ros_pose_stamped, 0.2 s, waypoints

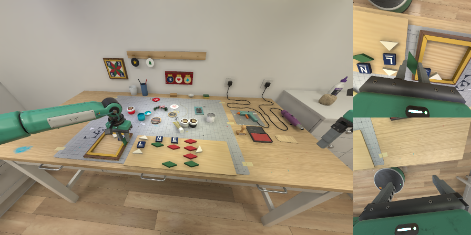R 408 -525 263, 0 0 -100, 0 -100 0, 110. L 574 305 74, 0 -1 -100, 10 99 -1, 29. Base. Camera 141 2 565, 79 3 -61, 3 -100 0
right_pose: {position: {x: 0.4082, y: -0.5251, z: 0.2629}, orientation: {x: 1.000, y: 0.000, z: -0.002, w: 0.002}}
right_gripper: {position: 0.1100}
left_pose: {position: {x: 0.5738, y: 0.3046, z: 0.0741}, orientation: {x: -0.052, y: -0.999, z: 0.003, w: 0.002}}
left_gripper: {position: 0.0286}
base: {forward: 0.0000, left: 0.0000, turn_left: 0.000}

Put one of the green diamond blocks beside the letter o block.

right_pose: {position: {x: 0.4082, y: -0.5252, z: 0.2624}, orientation: {x: 1.000, y: 0.000, z: -0.002, w: 0.002}}
left_pose: {position: {x: 0.5951, y: 0.3497, z: 0.0663}, orientation: {x: -0.234, y: -0.972, z: -0.002, w: -0.001}}
left_gripper: {position: 0.0236}
base: {forward: -0.0002, left: 0.0001, turn_left: 0.000}
